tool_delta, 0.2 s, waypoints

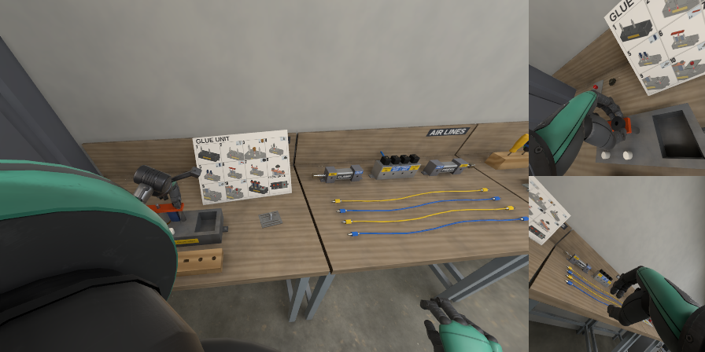R 343 484 119, 31 71 64, 12 -69 71, 19, tips 15 30 124, 24 64 125, 6 64 125, -10 40 66, -22 39 59. L -308 503 458, -1 100 -1, 43 0 -90, 20, tips 16 -30 124, 23 -64 124, 6 -67 124, -10 -40 62, -21 -40 56. Base. Head 34 40. Camera 668, 0 64 77, 100 0 0

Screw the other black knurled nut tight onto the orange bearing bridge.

R501500499500500500501r500500500l500500500 L500500501501500556486t501481494i499507498m500509497r500500498l500500499 B500500500 E500500
